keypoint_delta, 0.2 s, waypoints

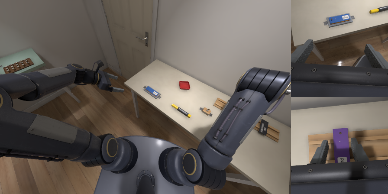R 650 617 366, 37 82 43, 75 1 -66, 47. L -167 450 406, 66 67 33, 46 -1 -89, 110. Base. Camera 683, 0 83 56, 100 0 0

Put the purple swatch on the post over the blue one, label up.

R503510500501499499501498499 L500500500 B500500500
